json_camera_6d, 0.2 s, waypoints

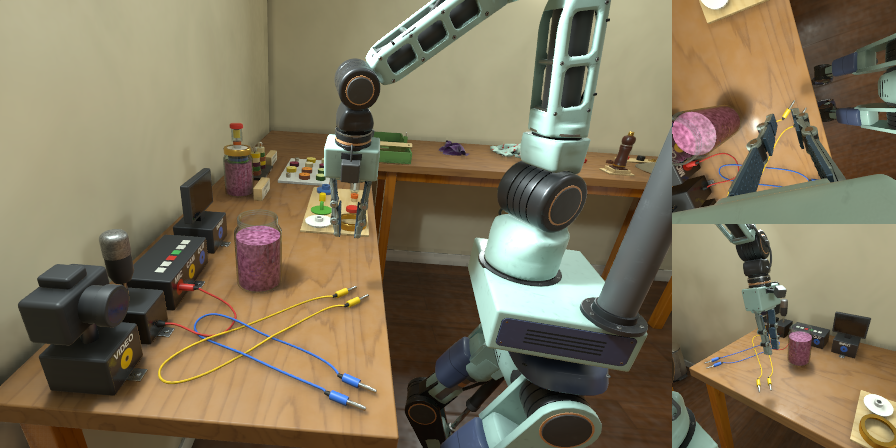R 24 4 767, -3 81 59, 99 8 -6, 28. Base. Camera 489, 6 -91 -42
{"arm": {"position": [0.024, 0.004, 0.767], "rotation": [0.100, -0.585, 0.805, 0.995, 0.084, -0.063], "gripper": 0.028}, "base": [0.000, 0.000, 0.000]}

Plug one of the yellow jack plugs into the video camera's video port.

{"arm": {"position": [0.028, 0.032, 0.766], "rotation": [0.341, -0.580, 0.740, 0.940, 0.188, -0.286], "gripper": 0.029}, "base": [0.000, 0.000, 0.000]}
